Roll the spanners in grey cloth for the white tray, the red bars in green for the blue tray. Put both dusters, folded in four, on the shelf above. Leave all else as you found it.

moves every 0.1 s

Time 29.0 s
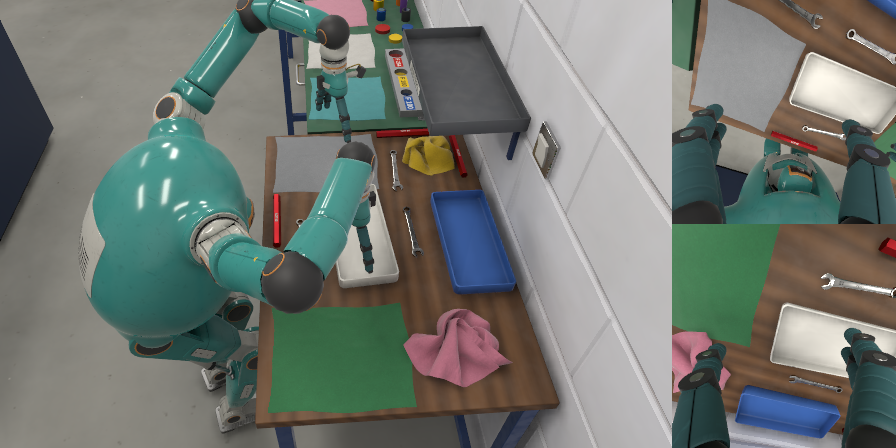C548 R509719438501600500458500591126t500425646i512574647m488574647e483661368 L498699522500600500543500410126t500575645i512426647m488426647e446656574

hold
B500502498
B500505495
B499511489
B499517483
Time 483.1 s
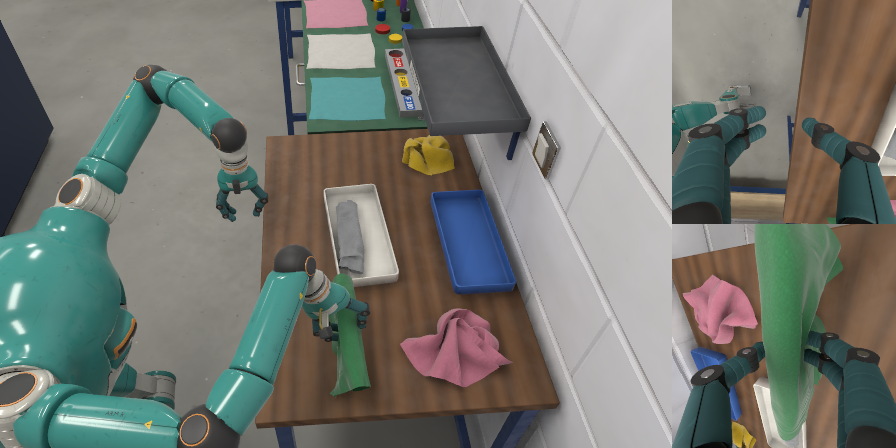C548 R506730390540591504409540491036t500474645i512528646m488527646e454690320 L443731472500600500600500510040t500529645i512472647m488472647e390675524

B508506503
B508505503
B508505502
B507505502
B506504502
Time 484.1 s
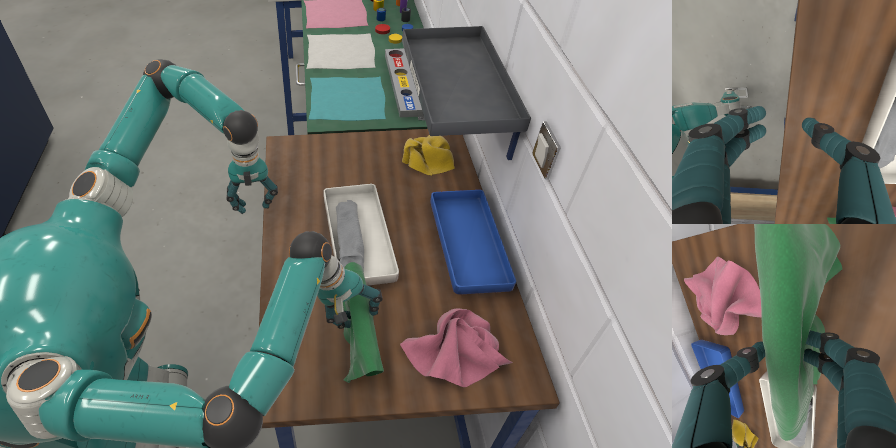C548 R513730398540592505409540490036t500474645i512528646m488527646e461690327 L448731478500600500599500511040t500529645i512472647m488472647e394675529

B501501500
B503502501
B504503501
B505504502
B506504502
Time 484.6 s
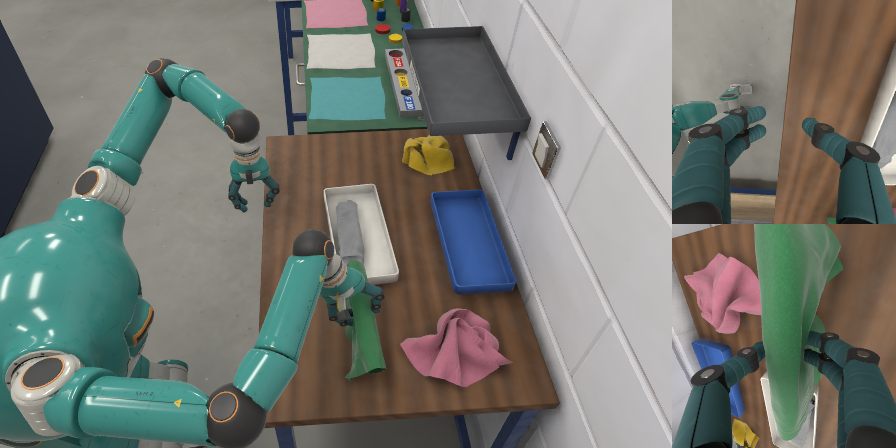C548 R514730399540592505409540490036t500474645i512528646m488527646e463690328 L449731480500600500599500512040t500529645i512472647m488472647e395675531

B507505502
R500499500 B508505502
B509505503
B509506503
B508506502
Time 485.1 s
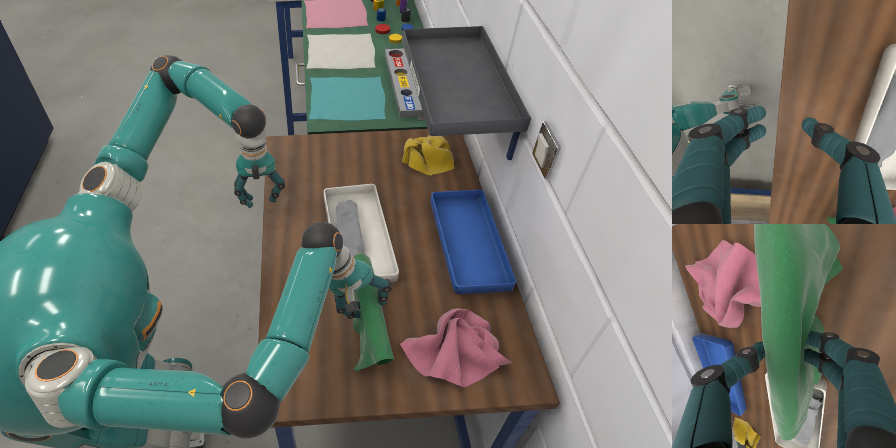C548 R517730404540591505409540489036t500474645i512528646m488527646e467690333 L452731484500600500599500513040t500529645i512472647m488472647e397675535

B508506502
B508505503
B507505503
B506504502
B506504501
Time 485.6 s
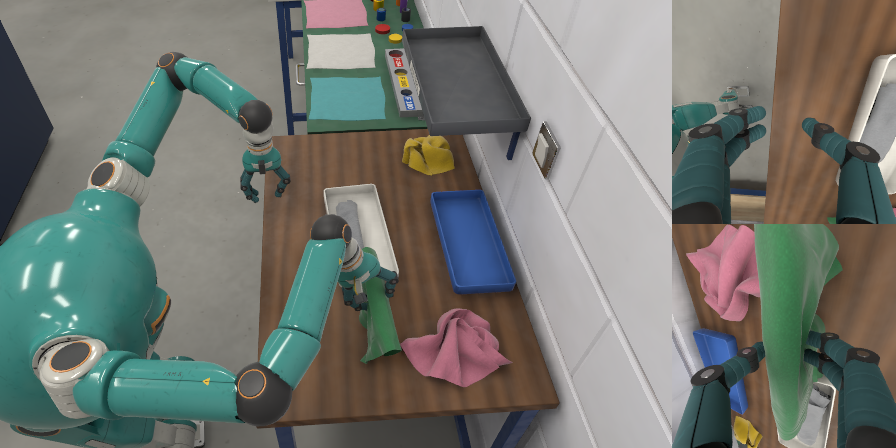C548 R521730409540592506409540488036t500474645i512528646m488527646e471690337 L455731488500600500599500514040t500529645i512472647m488472647e400675538

B505503501
B503502501
hold
B501501501
L499499500
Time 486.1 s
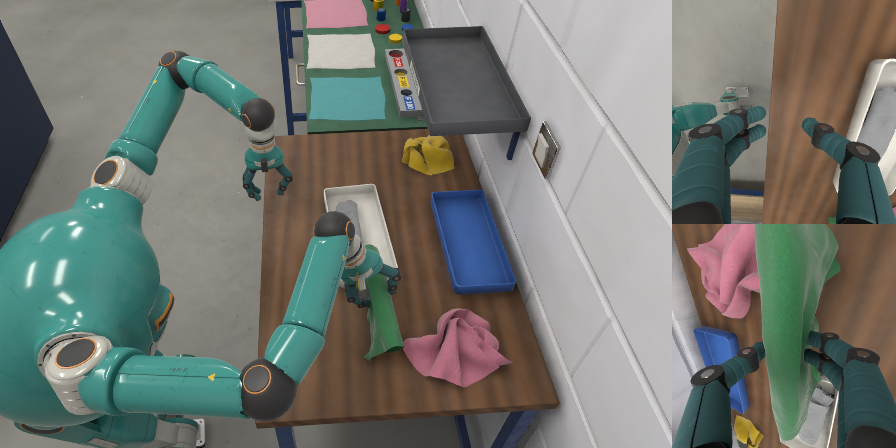C548 R523730411540591506409540488036t500474645i512528646m488527646e473690339 L456730490500600500599500514040t500529645i512472647m488472647e401675540

B502502501
B504502501
B505503501
B506504501
B507505502
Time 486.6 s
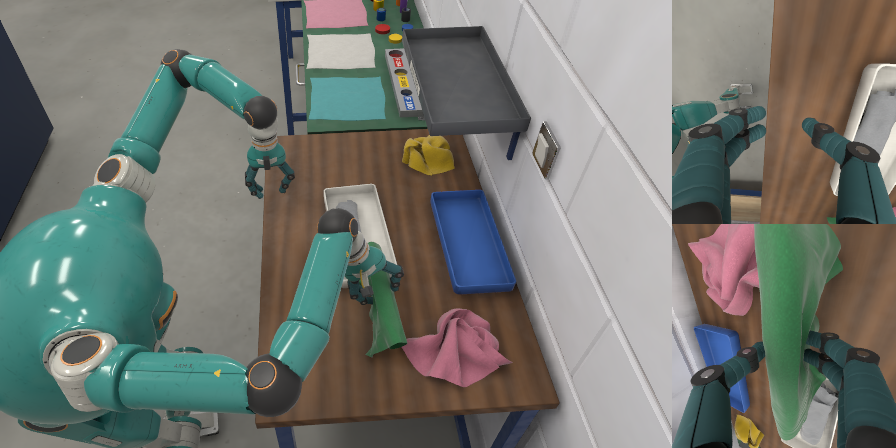C548 R525730413540591506409540487036t500474645i512528646m488527646e475690341 L458730492500600500599500514040t500529645i512472647m488472647e402675541

B507505503
B508505503
B508506502
B508506502
B508506503
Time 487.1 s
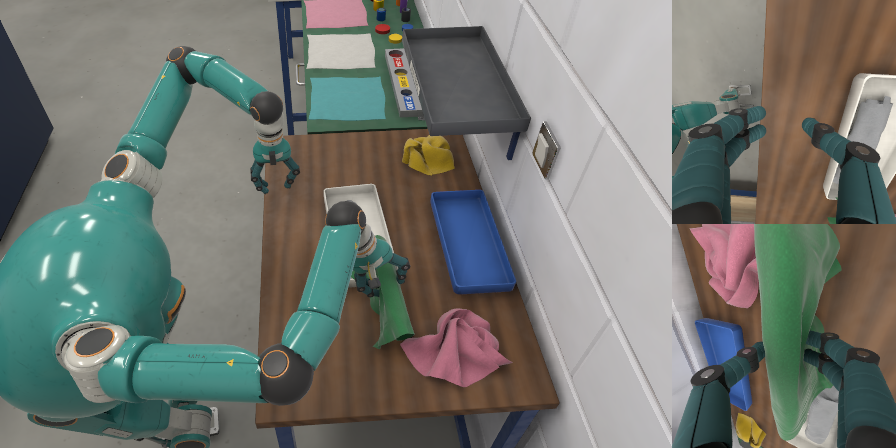C548 R528730418540592506410540486036t500474645i512528646m488527646e479690345 L461730496500600500599500515040t500529645i512472647m488472647e404675545

B508505503
B508505503
B507505502
B506504502
B505503501
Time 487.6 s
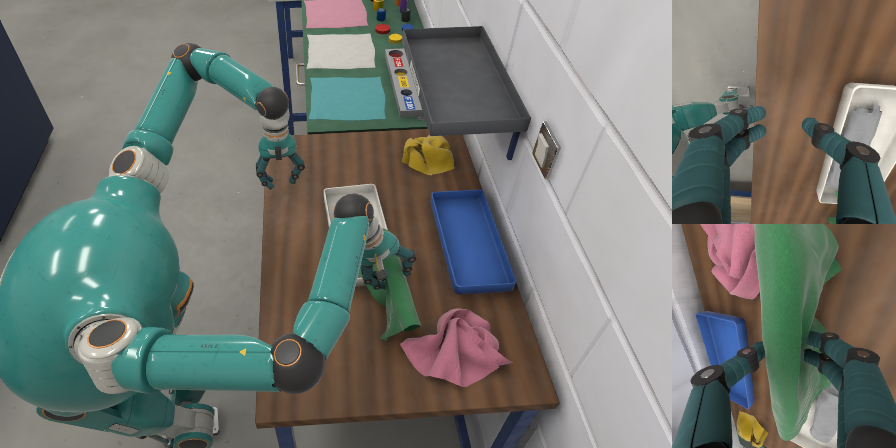C548 R532730423540592507410540486036t500474645i512528646m488527646e484690350 L463730500500600500599500516040t500529645i512472647m488472647e407675549

B504502501
B503502501
hold
hold
B501501500
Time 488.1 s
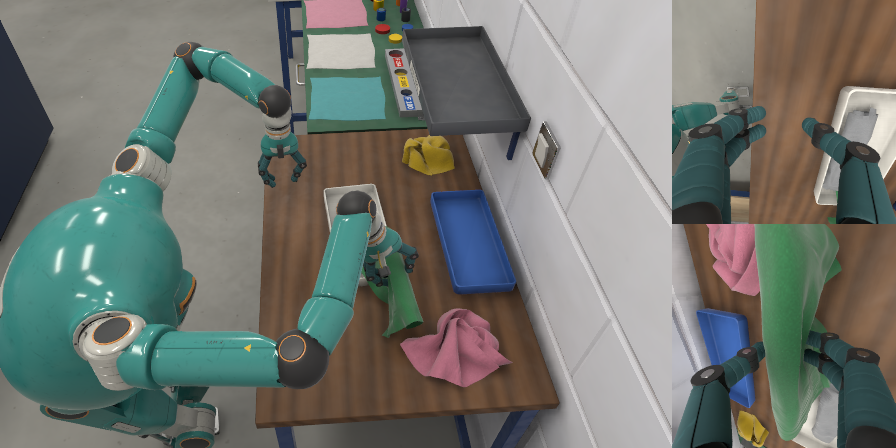C548 R533730424540592507410540485036t500474645i512528646m488527646e485690351 L464730502500600500599500516040t500529645i512472647m488472647e407675550

B503502501
B504503501
B505504502
B507504502
B508505502
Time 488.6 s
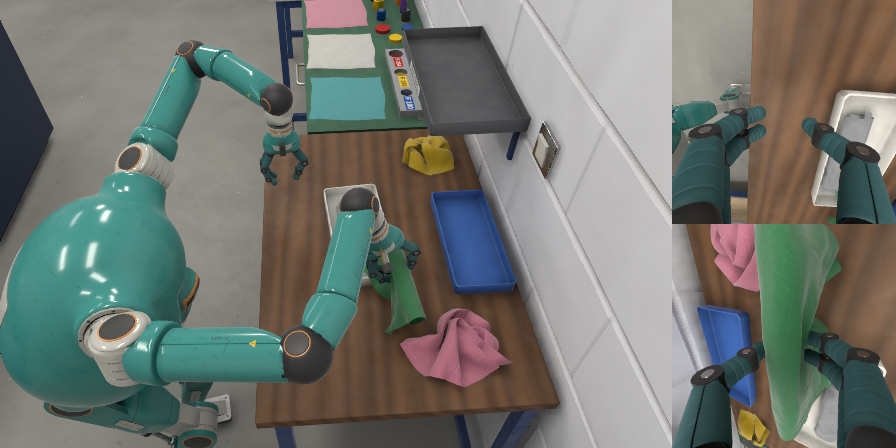C548 R534730427540591507410540485036t500474645i512528646m488527646e487690354 L465730504500600500599500517040t500529645i512472647m488472647e409675552

B508505502
B508506503
B508506503
B508506503
B508505503
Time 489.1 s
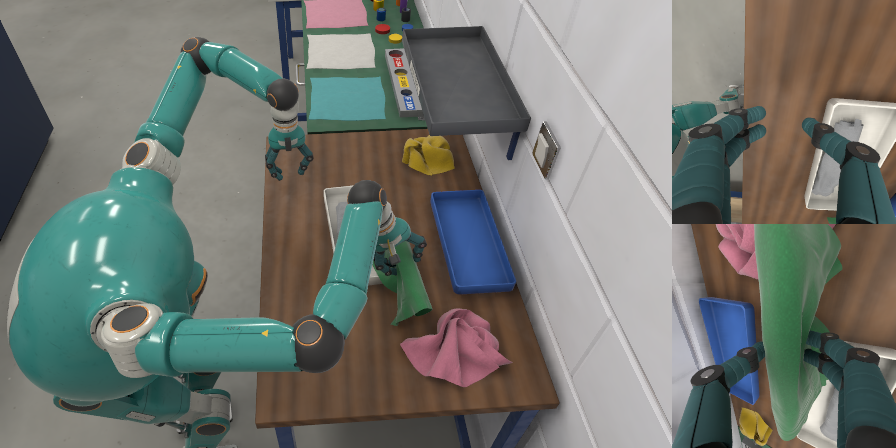C548 R538730433540591508410540484036t500474645i512528646m488527646e492690358 L469730509500600500598500518040t500529645i512472647m488472647e411675556

B508505502
B507505502
B506504502
B506503502
B505503501
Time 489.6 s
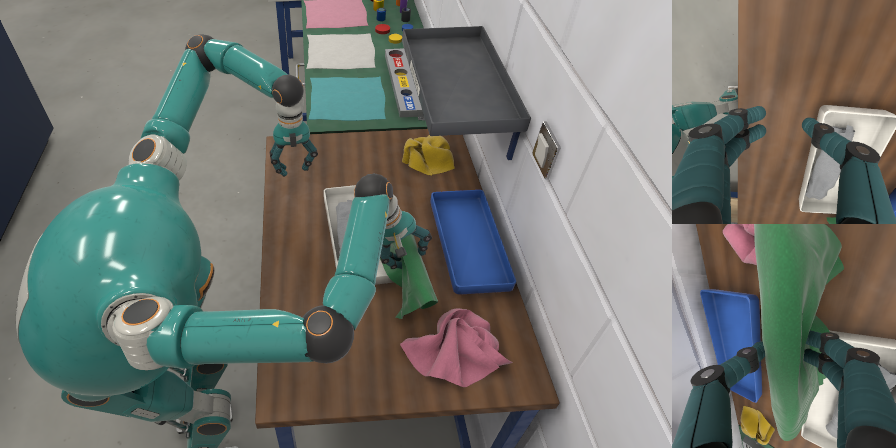C548 R542730437540591508410540483036t500474645i512528646m488527646e496690362 L471730513500600500598500519040t500529645i512472647m488472647e413675560

hold
B501501501
hold
B501501500
B503502500
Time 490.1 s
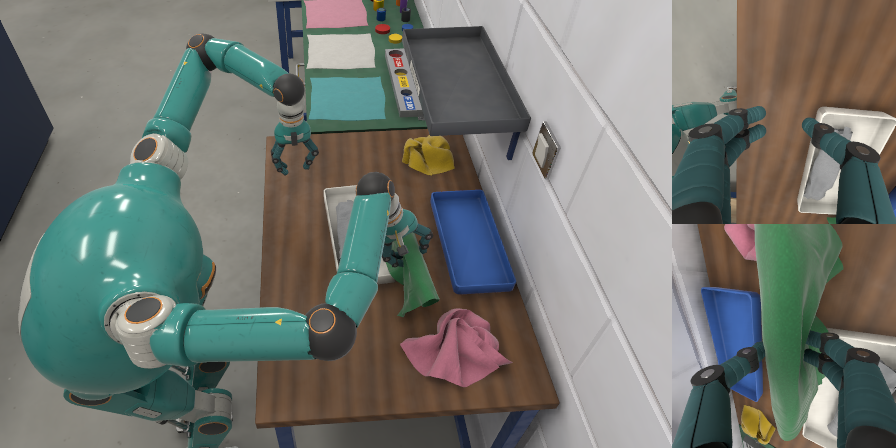C548 R542730438540591508410540483036t500474645i512528646m488527646e496690364 L472730514500600500598500519040t500529645i512472647m488472647e414675561

B504503501
B505504502
B506504502
B507504502
B508505502
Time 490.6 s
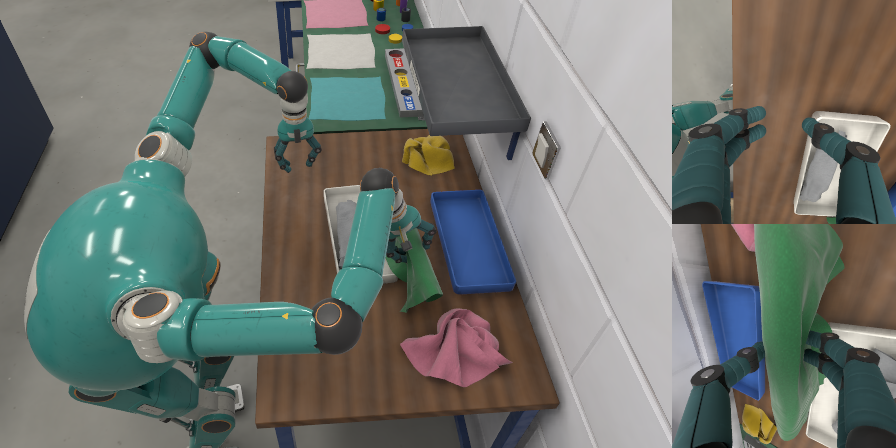C548 R545730441540591508410540482036t500474645i512528646m488527646e499690367 L474730517500600500598500519040t500529645i512472647m488472647e415675563

B508506503
B509506503
B509506503
B508505502
B507505502
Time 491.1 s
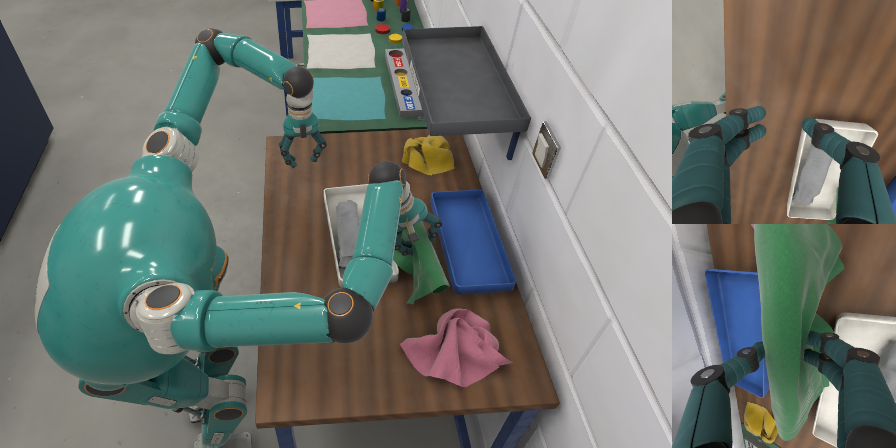C548 R549730447539592509410540481036t500474645i512528646m488527646e504690372 L477730522500600500598500520040t500529645i512472647m488472647e418675567

B507505502
B506505502
B505504502
B504503502
B503501501
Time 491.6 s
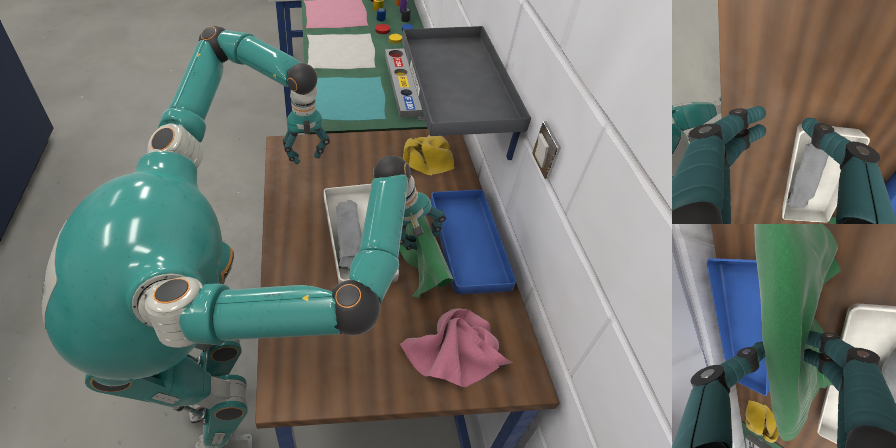C548 R551730451539592509411540481036t500474645i512528646m488527646e507690376 L479730525500600500598500521040t500529645i512472647m488472647e419675571

hold
B501500500
B502501501
B503502501
B504503501
